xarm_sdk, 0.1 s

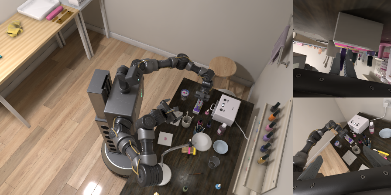R 367 -98 449, 41 69 -60, 68 -66 -31, 110. L 553 181 57, -26 -89 -38, 96 -29 0, 11. Base. Camera 347 -784 1583, -11 54 -83, 98 18 -2
right.set_servo_cartesian([366.9, -97.6, 448.8, -152.8, -48.0, 25.0])
right.set_gripper_position(850)
left.set_servo_cartesian([553.2, 181.2, 57.3, 179.5, 67.5, 73.0])
left.set_gripper_position(83)
base.move(0.0, 0.0, 0.0)

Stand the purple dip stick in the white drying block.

right.set_servo_cartesian([366.9, -97.5, 448.8, -152.8, -48.0, 25.0])
left.set_servo_cartesian([553.3, 181.2, 57.6, 179.6, 67.5, 73.0])
left.set_gripper_position(1)
